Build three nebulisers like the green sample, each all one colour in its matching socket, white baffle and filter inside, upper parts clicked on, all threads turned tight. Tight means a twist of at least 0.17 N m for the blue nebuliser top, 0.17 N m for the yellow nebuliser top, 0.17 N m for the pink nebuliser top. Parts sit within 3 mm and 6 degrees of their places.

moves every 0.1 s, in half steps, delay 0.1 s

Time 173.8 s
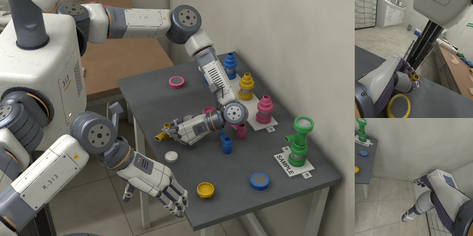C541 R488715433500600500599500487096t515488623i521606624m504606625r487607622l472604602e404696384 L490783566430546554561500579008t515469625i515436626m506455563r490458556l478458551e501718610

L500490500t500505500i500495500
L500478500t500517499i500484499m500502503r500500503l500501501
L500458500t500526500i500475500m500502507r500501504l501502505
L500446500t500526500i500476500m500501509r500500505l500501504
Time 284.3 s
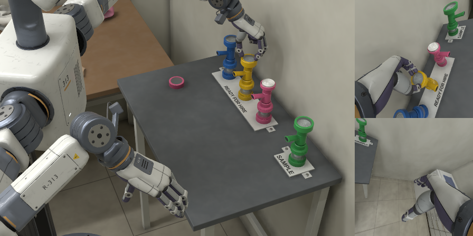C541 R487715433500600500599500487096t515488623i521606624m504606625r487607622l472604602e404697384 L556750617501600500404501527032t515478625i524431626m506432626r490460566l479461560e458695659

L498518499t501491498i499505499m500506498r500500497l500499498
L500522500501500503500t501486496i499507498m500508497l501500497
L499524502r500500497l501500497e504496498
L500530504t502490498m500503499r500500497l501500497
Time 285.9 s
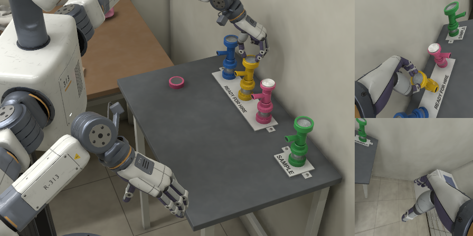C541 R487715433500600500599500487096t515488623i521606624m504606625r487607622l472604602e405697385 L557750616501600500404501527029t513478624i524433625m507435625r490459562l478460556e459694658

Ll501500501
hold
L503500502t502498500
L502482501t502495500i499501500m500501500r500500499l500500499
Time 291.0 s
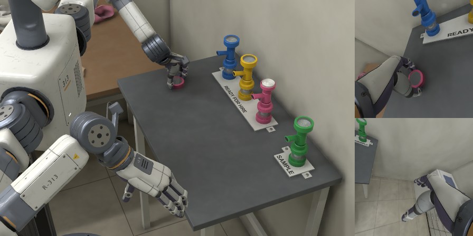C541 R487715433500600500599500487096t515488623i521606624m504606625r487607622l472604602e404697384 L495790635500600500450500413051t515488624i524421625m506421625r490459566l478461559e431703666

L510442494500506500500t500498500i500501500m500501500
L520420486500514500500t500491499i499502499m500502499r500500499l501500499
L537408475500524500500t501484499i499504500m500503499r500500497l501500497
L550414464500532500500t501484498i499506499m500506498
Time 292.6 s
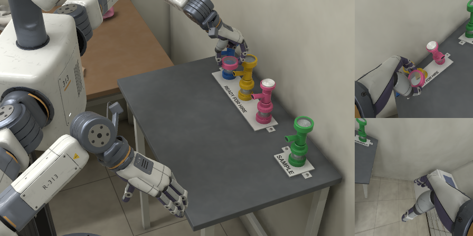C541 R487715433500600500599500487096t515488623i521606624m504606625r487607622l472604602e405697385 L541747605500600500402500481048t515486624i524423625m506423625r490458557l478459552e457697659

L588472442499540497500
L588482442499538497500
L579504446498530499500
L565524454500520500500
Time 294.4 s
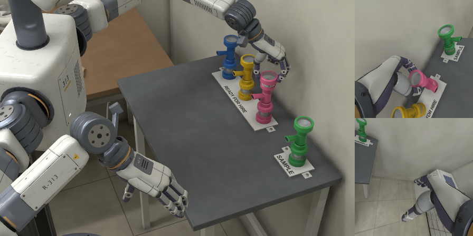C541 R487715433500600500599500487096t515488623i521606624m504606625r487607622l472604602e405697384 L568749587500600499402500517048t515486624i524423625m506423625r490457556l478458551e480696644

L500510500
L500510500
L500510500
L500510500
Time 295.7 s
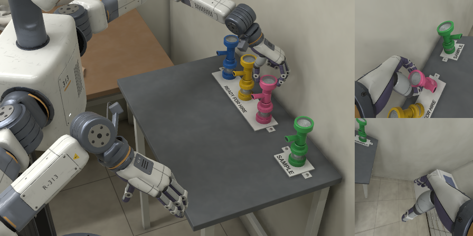C541 R487715433500600500599500487096t515488623i521606624m504606625r487607622l472604602e405697385 L569753587499600499402500517049t515487625i524422625m506422625r490457556l478458551e480697644

Lt500504500i500496500m500496500
L498492499t500505500i500493500m500493500r500501502l500501501
L498482499501500498500r500503503l501503503
L499476502t500501500m500497500r500502506l500501504
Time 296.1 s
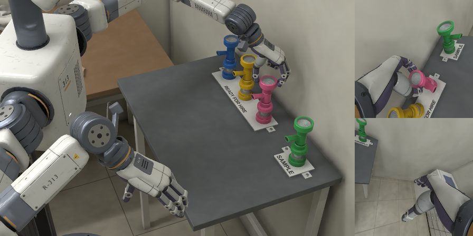C541 R488715433500600500599500487096t515488623i521606624m504606625r487607622l472604602e405697385 L568752587499600499402500517059t515491625i524417626m506417625r490458557l478459551e480697644

L499478502503500499500i500499500r500501504l500501503
L499486502r500500503l500499504
Lr500500502l501501504
Lr500500502l501501504
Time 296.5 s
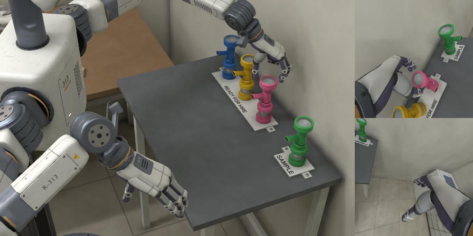C541 R487715433500600500599500487096t515488623i521606624m504606625r487607622l472604602e405697384 L568749587500600500402500517061t515491625i524415626m506415625r490460562l478460556e480696644

Lr500500502
L500500500r500500502
Lt500488500i500512500m500512500r500500503
Lr500500502
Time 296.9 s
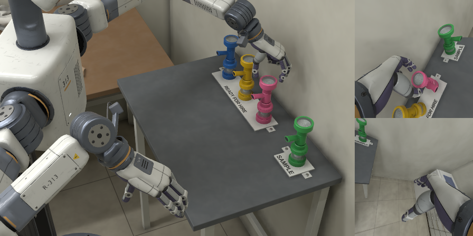C541 R487715433500600500599500487096t515488623i521606624m504606625r487607622l472604602e405697385 L568749587500600500402500517057t515489625i524417626m506418625r490460565l479461559e480696644

L501500498t500489500i500512500m500512500
Lm500505500
Lt500497500i500505500m500504500
Lt500496500
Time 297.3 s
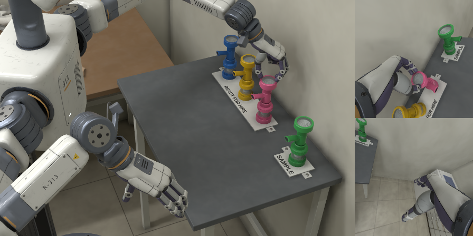C541 R487715433500600500599500487096t515488623i521606624m504606625r487607622l472604602e405697384 L568749587500600500402500517034t515479625i524429626m506429625r490460566l479461559e480696644

Lt500497499i499503499
Lt501492498i499504499m500504499r500499498l500499498
L500502500t500499500i500499500m500501500r500499500l501500500
L500506500l500500501e500496500
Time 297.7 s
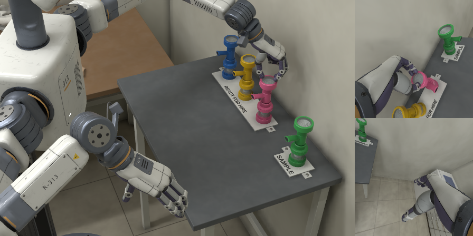C541 R487715433500600500599500487096t515488623i521606624m504606625r487607622l472604602e405697384 L568749587500600500402500517024t515472623i523433625m506433625r490459565l479461558e480696644

L499512502m500498501r500500501e500498500
L500512500m500499500e500500500
L500514500e500504500
L500518500m500499500e500504500
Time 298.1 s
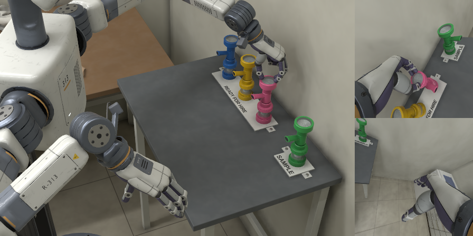C541 R487715433500600500599500487096t515488623i521606624m504606625r487607622l472604602e404696385 L568750586501600500402501518028t515475624i524431625m506432625r490459566l478461560e480695644

L501522503
L501528503
L501532503
L500536504i500500501m500498501
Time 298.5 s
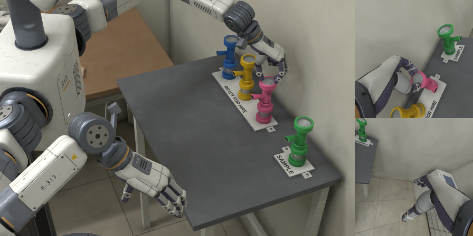C541 R487715433500600500599500487096t515488623i521606624m504606625r487607622l472604602e404697384 L568750586501600499402501517028t515475624i524431625m506432625r490459566l478461560e480696644

L500538504
L501542505
L501548505
L503552506i500500499
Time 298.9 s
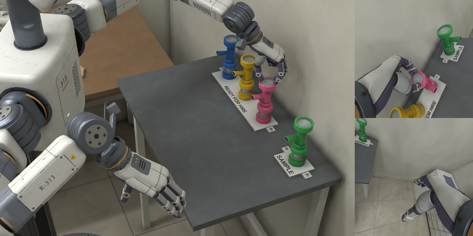C541 R486715433501600500599499487096t515488623i521606624m504606625r487607622l472604602e404697384 L568750586502600499402502518029t515476624i524431626m506431625r490459566l478461560e480696644

L502558508
L502562508
L502566508m500499501
L512508502499500502500t501494499i500503500m500502500r500500499l501500499
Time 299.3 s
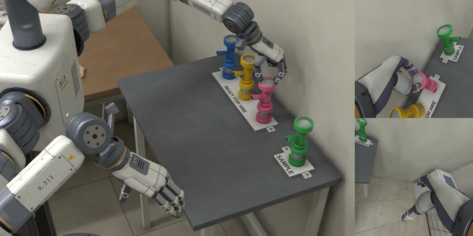C541 R486715433501600500599499487096t515488623i521606624m504606625r487607622l472604602e404697384 L568750586502600499402502518030t515477624i524431625m506432624r490459566l478461560e481696644

L511508504t501488498i499505499m500504499r500500497l501500497
Lt501486497i499506499m500506499
Lt501489498i499505499r500500497l501500497
Lr500500497l501500497
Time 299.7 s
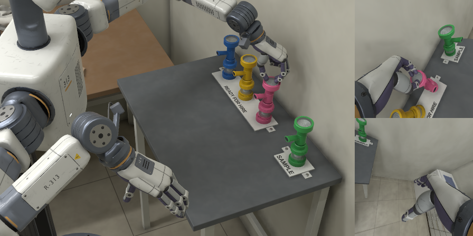C541 R487715433500600500599500487096t515488623i521606624m504606625r487607622l472604602e405697385 L569750586501600498402501518011t516463621i523437624m506437623r490460563l479461557e481696644

hold
L503500502t498517504i501493502m500493502r500500504l500500503
L503484502t498521505l499499504
R502502501 L502466501t498521503
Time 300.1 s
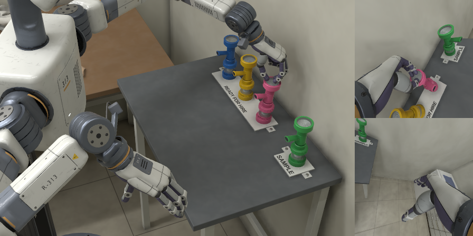C541 R488715433500600500599500487096t515488623i521606624m504606625r487607622l472604602e405697384 L569750586501600499402501518025t515473624i523433625m506433625r490460565l479461558e480696644

L501452498t499507501l500500502
L498460499t500498500
Lt501494500
L500496500
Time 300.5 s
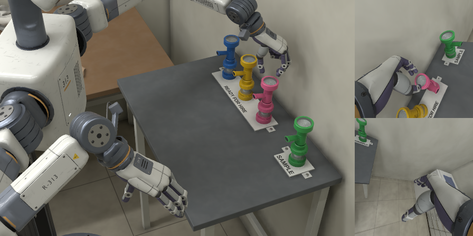C541 R487715433500600500599500487096t515488623i521606624m504606625r487607622l472604602e405697384 L569742586501600499402501518033t515479625i523431626m506431625r490460566l479461560e480694644

Lt500497499
hold
hold
hold
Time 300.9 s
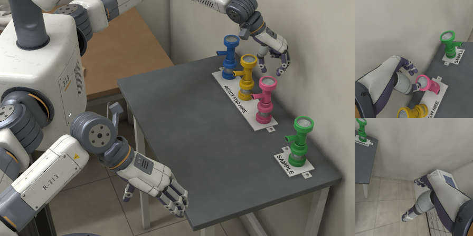C541 R487715433500600500599500487096t515488623i521606624m504606625r487607622l472604602e404697384 L569742586501600499402501518029t515475624i523431626m506431625r490460566l479461560e480694644

hold
hold
hold
hold
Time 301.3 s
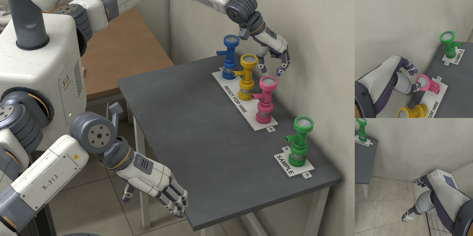C541 R487715433500600500599500487096t515488623i521606624m504606625r487607622l472604602e404697384 L569742586501600499402501518029t515475624i523431626m506431625r490460566l479461560e480694644

hold
L500498500t500502500i500499500m500499500
L498486499t500513500i500487500m500487500
L494470499t500525500i500475500m500475500e497482501
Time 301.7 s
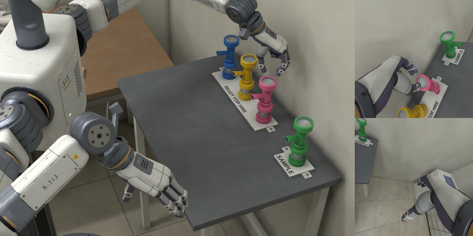C541 R487715433500600500599500487096t515488623i521606624m504606625r487607622l472604602e404697384 L569742586501600498402501518035t515478624i524428626m506428625r490460566l479461560e480694644

L473448498
L447432500t500514500i500487499
L418430499502500501500
L401436496
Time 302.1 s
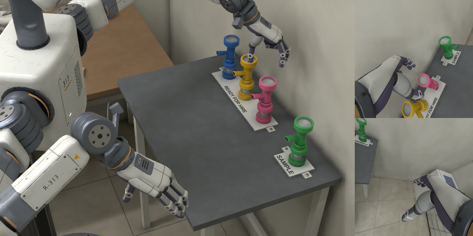C541 R488715433500600500599500487096t515488623i521606624m504606625r487607622l472604602e404697385 L563732586501600499402501518078t515500624i524407625m506406625r490460566l479461560e477691646

L392444496
L392450496
L395464498501500503500e449492529
L403480497
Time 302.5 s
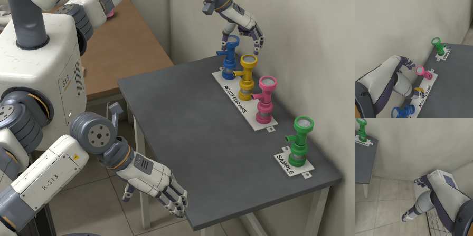C541 R487715433500600500599500487096t515488623i521606624m504606625r487607622l472604602e404697384 L541721585501600499402501517080t515501625i524406625m506406625r490460566l479461560e467689653

L432504498
L463518497
L488518500501500503500
hold
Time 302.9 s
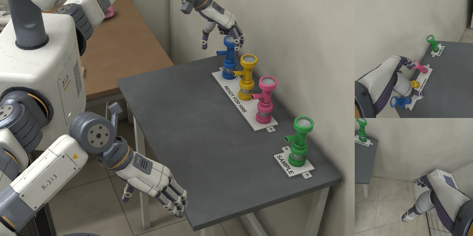C541 R487715433500600500599500487096t515488623i521606624m504606625r487607622l472604602e404697384 L529721585501600500402501517080t515501625i524406625m506406625r490460566l479461560e460690657

hold
hold
hold
hold
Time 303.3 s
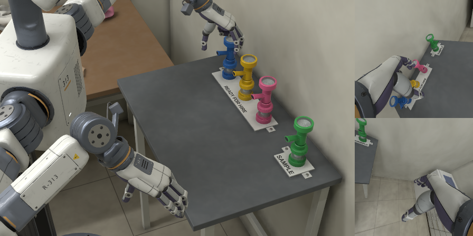C541 R487715433500600500599500487096t515488623i521606624m504606625r487607622l472604602e404697384 L529722585500600500402500517080t515501625i524406625m506406625r490460566l479461560e460690657

hold
hold
hold
hold
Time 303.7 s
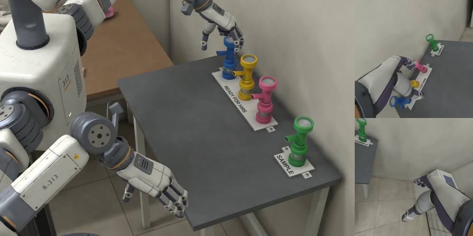C541 R487715433500600500599500487096t515488623i521606624m504606625r487607622l472604602e404697384 L529722585500600500402500517080t515501625i524406625m506406625r490460566l479461560e460690657

hold
hold
hold
hold
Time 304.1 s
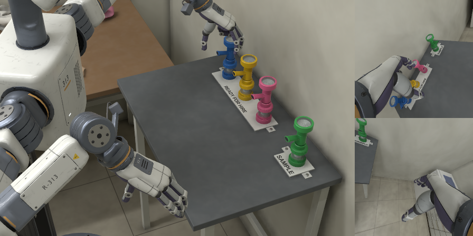C541 R487715433500600500599500487096t515488623i521606624m504606625r487607622l472604602e404697384 L529722585500600500402500517080t515501625i524406625m506406625r490460566l479461560e460690657

done
